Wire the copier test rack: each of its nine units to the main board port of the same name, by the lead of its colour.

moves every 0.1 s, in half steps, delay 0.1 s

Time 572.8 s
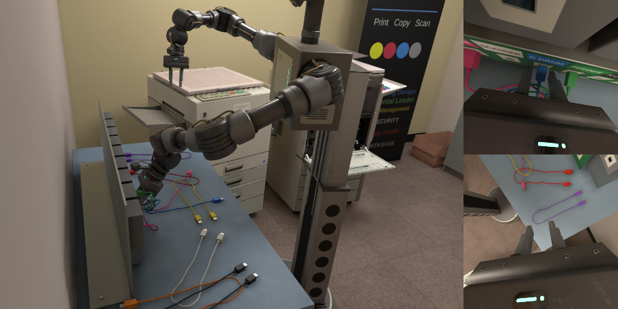C525 R438613659501594466400500496032e486545719 L419685523448583479463500593032e489601489

R480530470510528500500 L534466511
R467548453514546498500 L550444513500506498500
R457558437516558496500 L560430511502518496500
R451566427516566496500 L568418503502534494500e521446434
R449568425516570496500 L576412495502550492500e537436413
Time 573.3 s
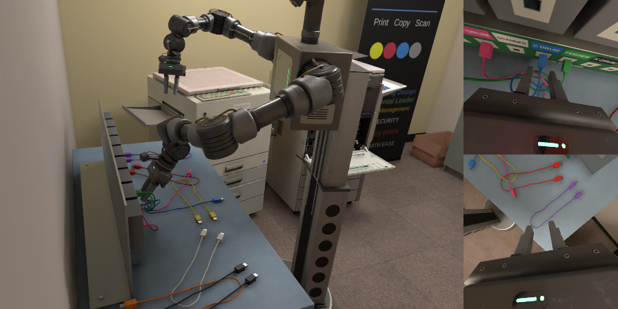C525 R430624648493597476405501530032e475549706 L430672526448584484470499595032e492595480

R449570425512572496500 L580406489500560490500
R449570425508572496500 L582406487500564488500
R449572427502574498500e456544399 L580404483498564486500
R447574427498574502500 L578402479496562482500e557412427
R447572427496574508500 L574400471494558480500e551392443
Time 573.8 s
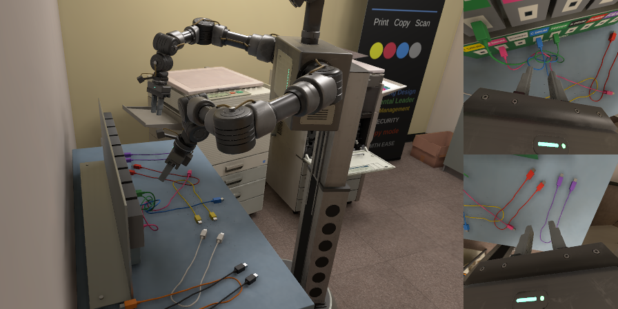C525 R417641630487599490440500580032e462559680 L449649522454588509520501598032e505578459

R447572427494572514500 L567398463492550476500e549380455
R449570429494570520500 L561400451490542472500e544372475
R449570431496570526500 L555400441486536470500e540360493
R451576433498568528500 L545408437483526468500e532366509
R453586437500562526500 L535418437482518470500e524380522
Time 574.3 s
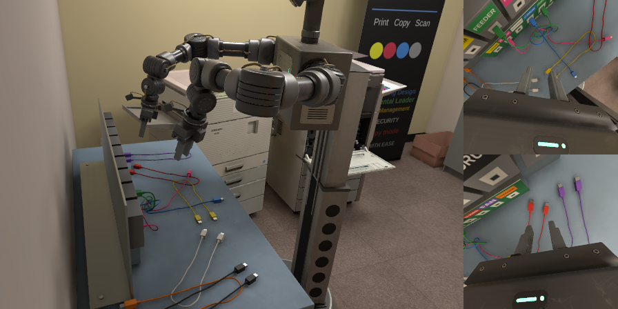C525 R405659612470595500497500600032e459575655 L465625511478596514555501583032e516546453

R465598457502542518500e522594394 L523438450484512476500e512410526
R480602474502524512500 L515456464488508484500e508436522
R492588494502512506500 L508476482494504490500e504464514
R496560500
R498530504
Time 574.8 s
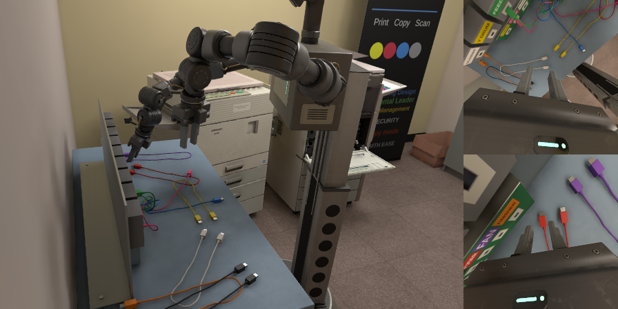C525 R399680603461591510525500597032e464592637 L469613501493600506562500579032e519533457

hold
hold
R502500504
R506500518498502498500
R513500534
